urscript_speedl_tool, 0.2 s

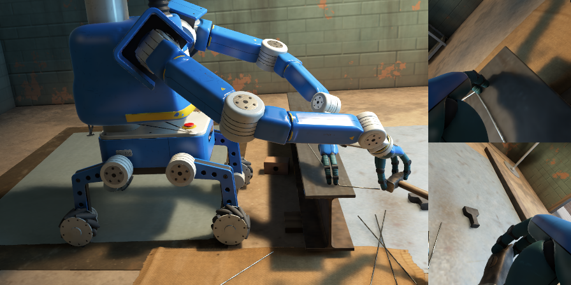R 449 565 1178, 11 99 5, 79 -12 61, 56, tips 14 13 124, 25 78 125, -2 90 126. L 301 591 1300, 2 100 -2, 8 2 100, 96, tips 15 37 105, 22 -130 107, 4 -131 107. Base. Camera 784, -3 33 94, 100 8 0

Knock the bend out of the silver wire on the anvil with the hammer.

speedl(in_tool([0.004, -0.006, 0.033, 0.00, -0.01, -0.03]), a=5) # right
rq_move(145) # right
set_thumb([0.000, 0.000, 0.000]) # right
set_index([0.000, 0.000, 0.000]) # right
set_middle([0.000, 0.000, 0.000]) # right
speedl(in_tool([0.000, 0.000, 0.000, 0.00, 0.00, 0.00]), a=5) # left
rq_move(0) # left
set_thumb([0.000, 0.000, 0.000]) # left
set_index([0.000, 0.000, 0.000]) # left
set_middle([0.000, 0.000, 0.000]) # left
set_base([0.000, 0.000, 0.00])
